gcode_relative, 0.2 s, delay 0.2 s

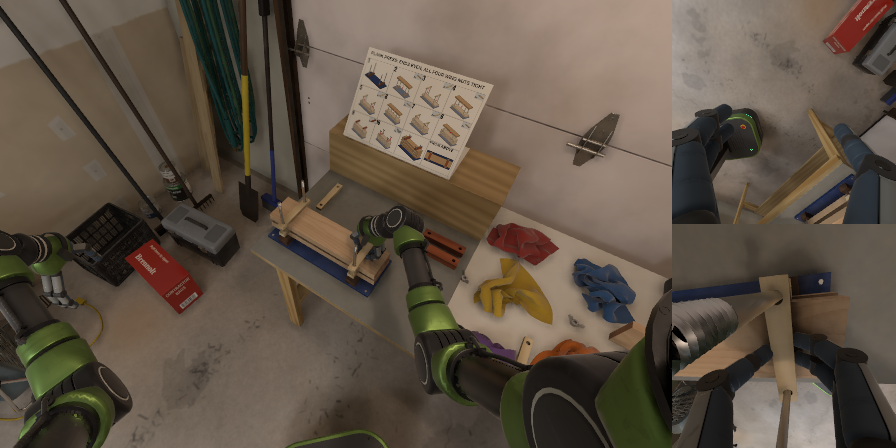R 639 -205 114, 9 8 -99, -71 -70 -12, 19, tips 0 -20 145, 12 16 146, -12 17 146. L 601 529 250, 0 0 -100, 96 -26 0, 112, tips 0 65 145, 12 -64 147, -12 -64 147. Base. Camera 108 -13 977, 60 -11 -79, -18 -98 0

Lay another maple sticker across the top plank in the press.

T1 G91 G1 X0.0 Y0.0 Z0.0 A0.0 B0.0 C0.0 S18.9
T1 M100 (thumb) 0.0 -10.2 2.2
T1 M100 (index) 0.0 8.1 2.0
T1 M100 (middle) 0.0 8.0 2.0
T2 G91 G1 X0.0 Y0.0 Z0.0 A0.0 B0.0 C0.0 S111.7
